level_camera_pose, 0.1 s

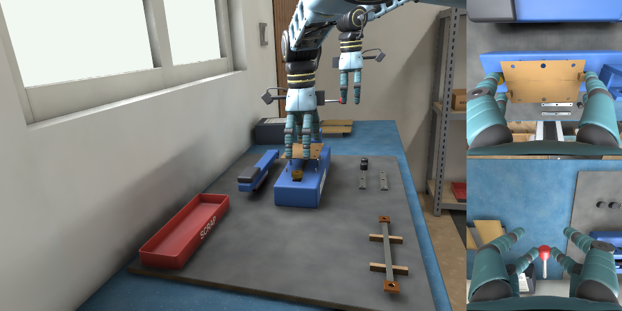R 339 172 1012, 0 100 0, -35 0 -94, 57, tips 19 -37 131, 19 37 131, -19 16 131, -19 -16 131. L 141 225 740, 0 100 0, 37 0 93, 112, tips 20 68 131, 19 -73 127, -19 -69 129, -19 73 127. Base. Camera 336, -3 30 95, 99 10 0
R585543503500600500465500406057t500500500i500500500m500500500r500500500 L535556435500600500537500593112t500500500i500500500m500500500r500500500 B500500500

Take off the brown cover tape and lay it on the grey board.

R585543503500600500465500406058m500483493r500517493 L535553434500600500537500593110t500492503m500511504
